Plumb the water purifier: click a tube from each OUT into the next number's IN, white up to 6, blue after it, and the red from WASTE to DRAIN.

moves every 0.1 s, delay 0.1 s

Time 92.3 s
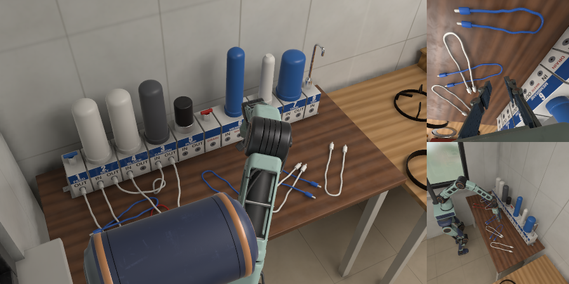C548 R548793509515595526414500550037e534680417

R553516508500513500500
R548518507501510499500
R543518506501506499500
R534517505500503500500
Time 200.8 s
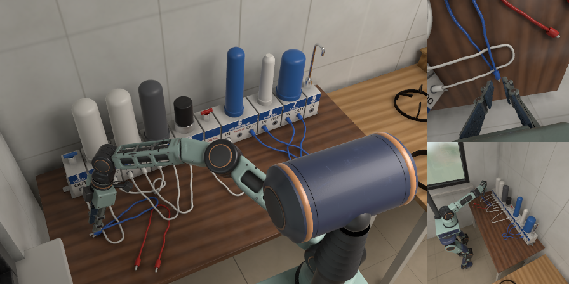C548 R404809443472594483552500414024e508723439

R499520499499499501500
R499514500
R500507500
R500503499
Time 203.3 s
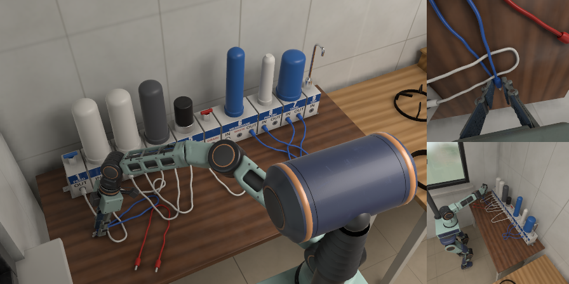C548 R407816445470594483550500413015e512725442

hold
hold
hold
hold
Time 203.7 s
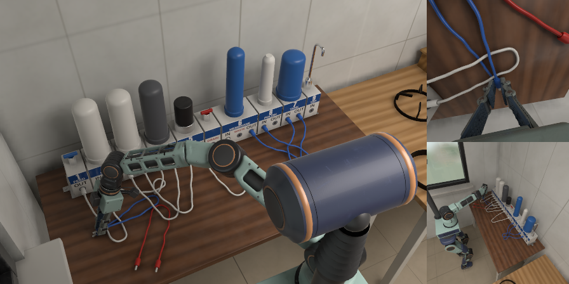C548 R407816445470594483550500413014e512725442

R500500500500500500514
hold
hold
hold
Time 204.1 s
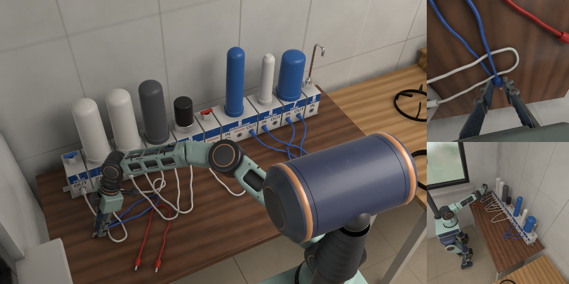C548 R407816445470594483550500413028e512725442

hold
hold
R500503500
R500505500
R500504500
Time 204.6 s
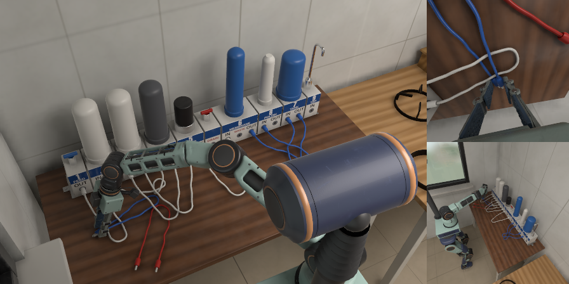C548 R407817445470594483550500413029e511726442

hold
hold
R504500499502497496500
R507499499504495493500
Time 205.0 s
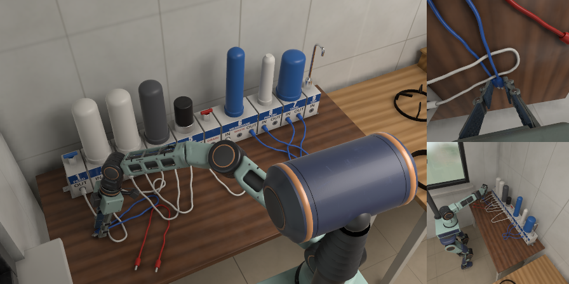C548 R408817445472594483551500414029e511726442

R505501499503496495500
hold
R501503500500500499500
hold
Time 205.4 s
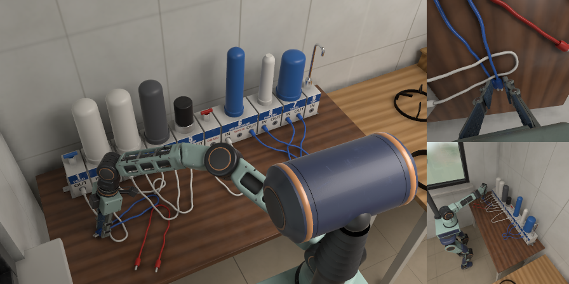C548 R409817445476596485554500416029e509725440

hold
hold
R501502500500500499471
hold
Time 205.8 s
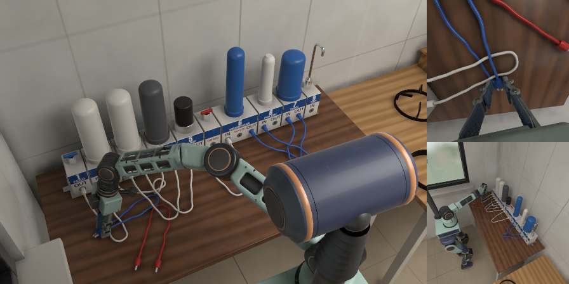C548 R409817445477596485554500416028e508725439

hold
hold
hold
hold
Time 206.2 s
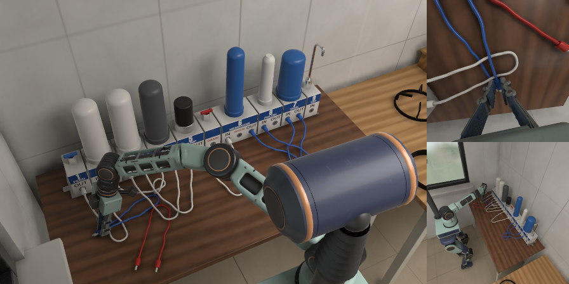C548 R409817445477596485554500416015e508725439

hold
hold
R501490500
R502476500
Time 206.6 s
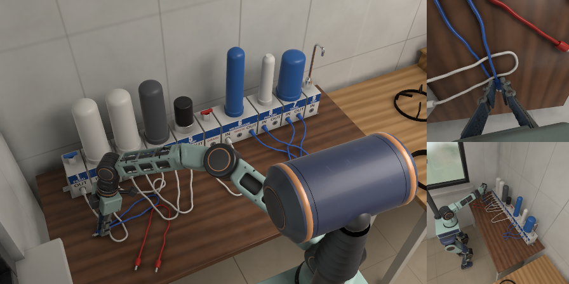C548 R409816445477596485554500416014e509724440

R505458503
R510447506500501500500e518468507
R517441507499503500500e522464509
R520440508499504500500e525462507
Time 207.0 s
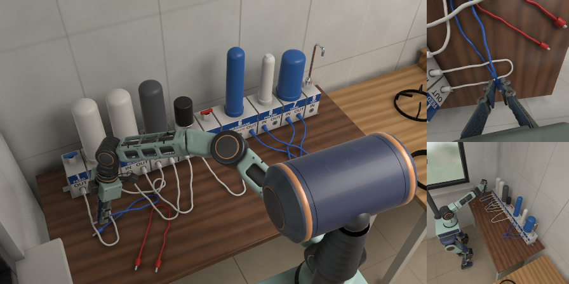C548 R414794447476596486552501415014e516711442

R522439510499505501500e528461506
R523440510498507502500e531463505
R522440509497509504500e534466505
R520438508496510505500
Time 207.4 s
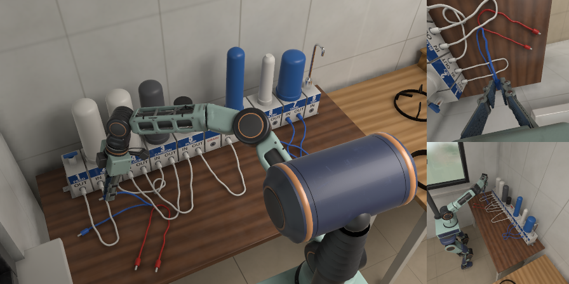C548 R423768451471595487543501410014e530694445

R517437507496510507500
R514438506496510508500
R512438505497511507500
R511438504498511506500e525474488
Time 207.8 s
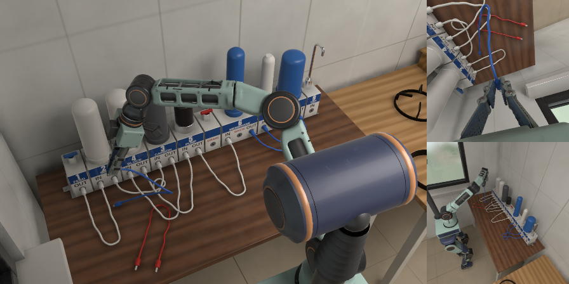C548 R430739454458590488527500404014e545679442

R512438503499511504500e520476486
R516438505499511503500
R527445509499511501500
R539454513500511500500
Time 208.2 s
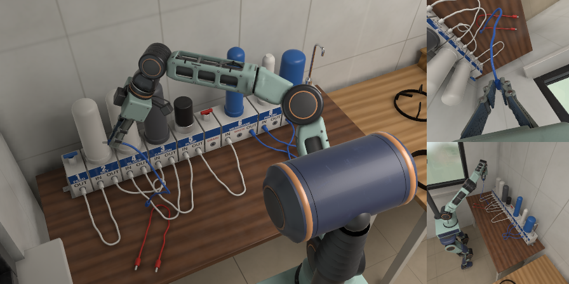C548 R438713457452588495510500400014e555668434

R550470516500511500500
R557484518500511500500e548482482
R560495520499511500500
R560502520499510499500
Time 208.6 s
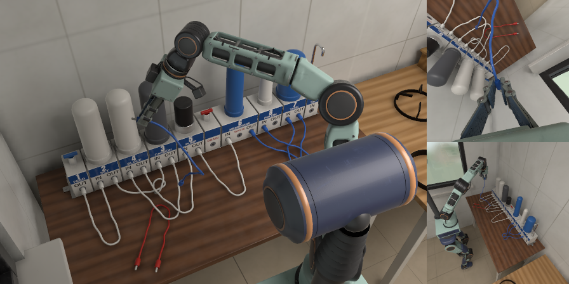C548 R463704464451587504492500400014e575659425

R561506520500510499500
R562506520500511499500e543493477
R563506521499511499500
R562505521499511499500
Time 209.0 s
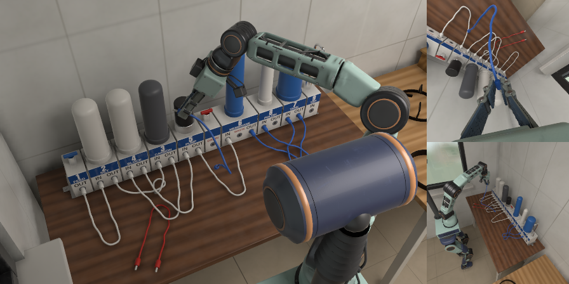C548 R490706472452587512476500403014e594656414

R562505521499511500500
R561505520500511500500
R562505521500511499500
R562505520500511499500
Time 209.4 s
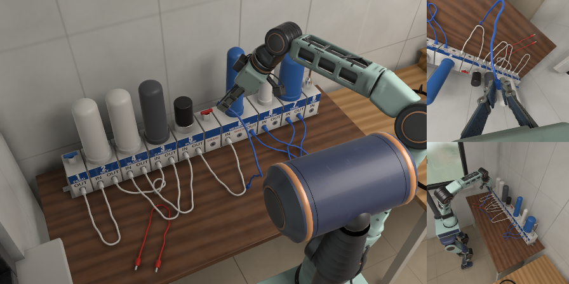C548 R517708481455587520460500408014e609657404

R560505520500511500500
R562505521500512500500
R561504520500511499500
R561504520500511499500
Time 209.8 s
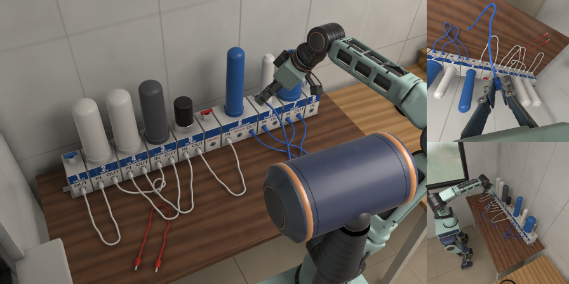C548 R544710489458587527445500416014e620661396

R562504521500512499500
R561505521500512500500
R559505520500511500500e514509494
R561505521500511499500e513510496
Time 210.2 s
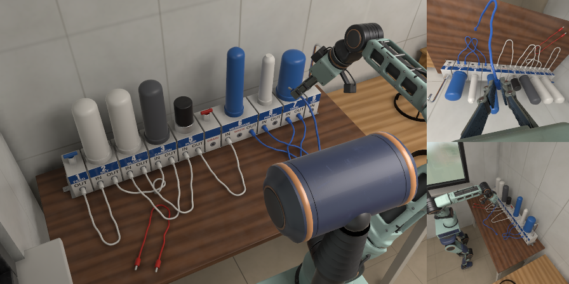C548 R571712498463587534431499427014e627665392

R560505521500511499500
R558508522500512500500
R552517525501512499500
R543527528501512499500
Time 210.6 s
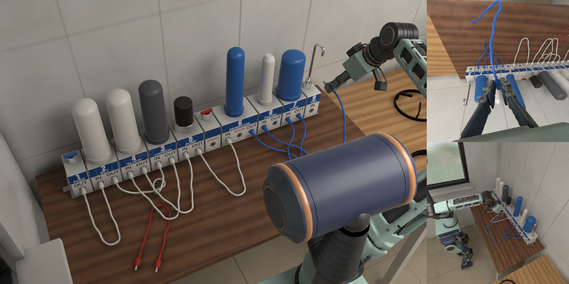C548 R597717507470587540420499440014e631669394

R516540527500511499500e502507516
R489551525499510498500e495503522
R476556525498509497500e488500529
R474555525496507497500e484503537
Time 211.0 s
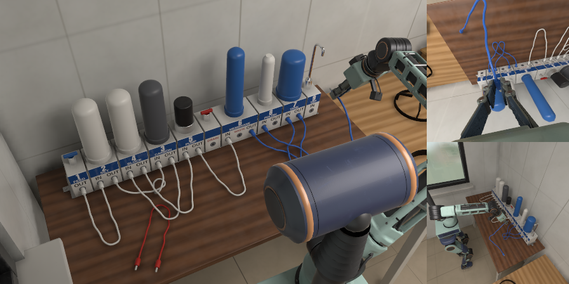C548 R598738519478588541412500453014e630671403

R474556525494506497500e483509545
R476552523494504497500e484513544
R483532514497502497500e489509527
Re495503510
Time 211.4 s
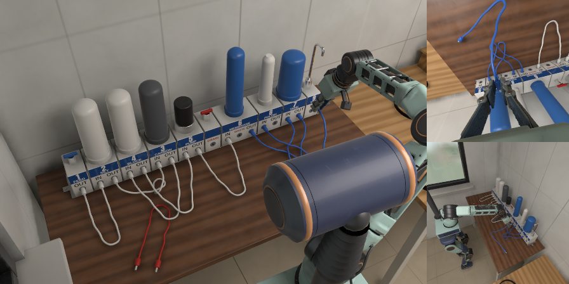C548 R589759528484592535409500459014e624676420

R498499499500500500500
hold
hold
hold
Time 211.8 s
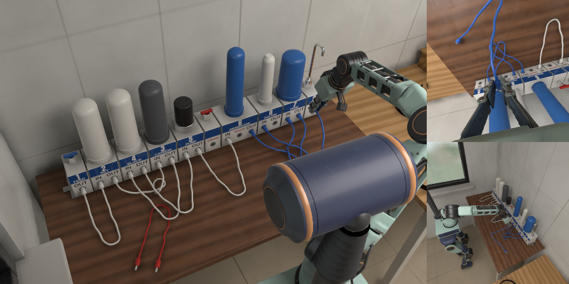C548 R589758528484592535409500459014e624676421

hold
hold
hold
R500499499
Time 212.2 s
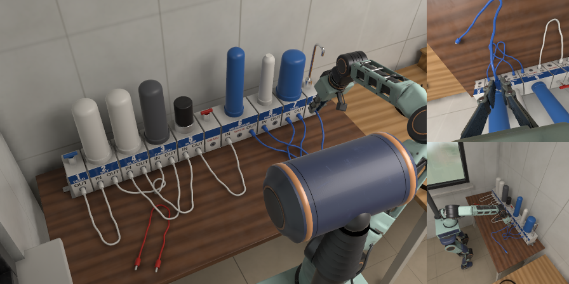C548 R589758528484592535409500459014e624676421

hold
hold
hold
R490524511497500499500
R480548522495501498500
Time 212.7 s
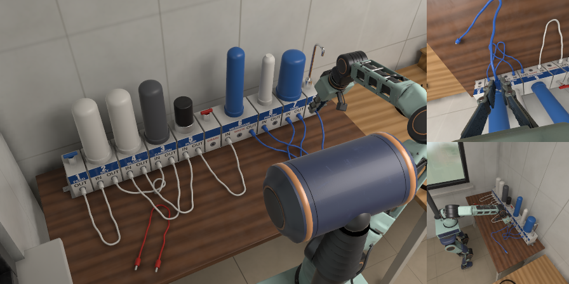C548 R588759528484592535409500459014e623678424

R475560528495501497500
R476556525497500498500e482533541
R477555523500500499500e485535536
R478556524e484535532
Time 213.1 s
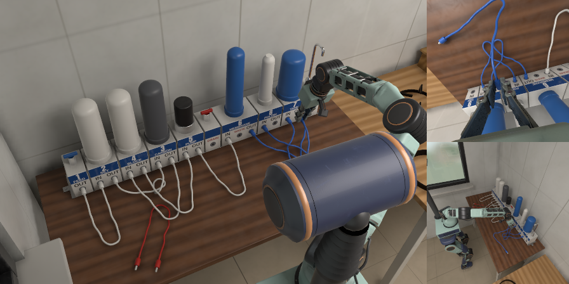C548 R578784539486595528409499459014e616693443

R481550523e483534528
R484543522e483533524
R488534520e485530520
R490527519
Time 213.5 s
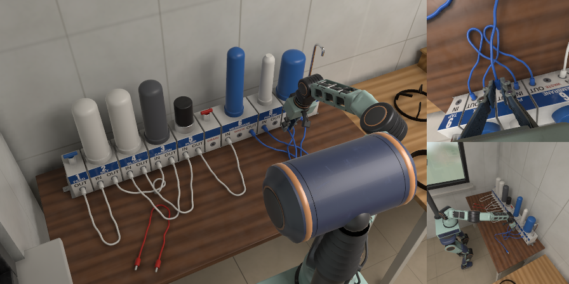C548 R570805549487595528409500459014e609707454

R493517516
R494510512
R497504506
hold
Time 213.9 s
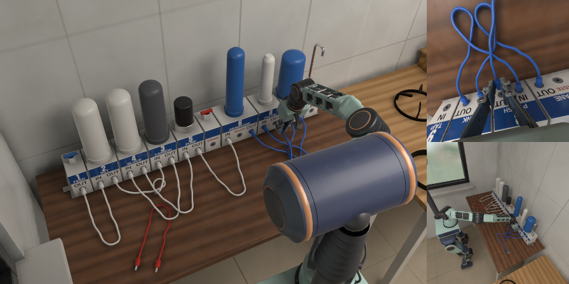C548 R567812555487595529409500459014e604714458

hold
R499500503
R497500506
R497500505
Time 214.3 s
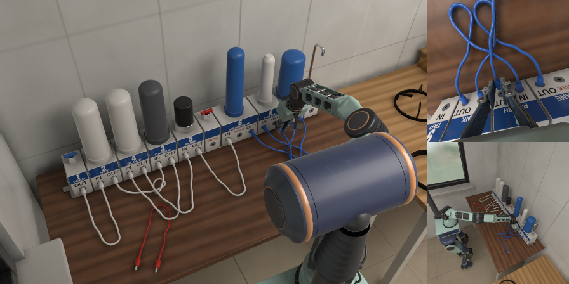C548 R567812556487595529409500459014e603715459

R498500504
R499499504
R498498504
R498499504
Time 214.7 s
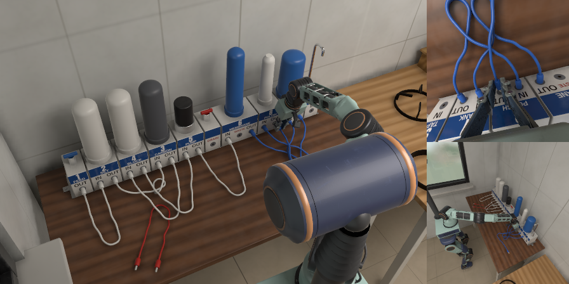C548 R566812558487595528409500459014e602716459

R497499506
hold
hold
hold
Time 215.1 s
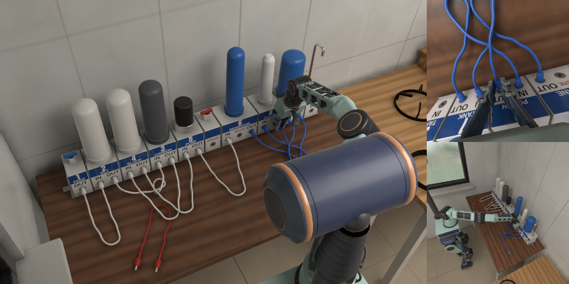C548 R566812559487595528409500459014e601717460

R497499506
R496499509
R495498510502500501500
R495497512
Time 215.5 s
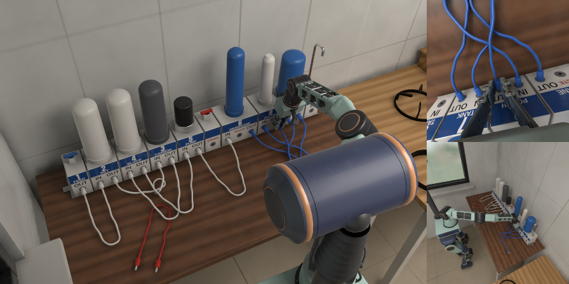C548 R565812560487595527409500459014e599718461

R494497514504500502500
R493496516505501502500
R494495515
R495494512
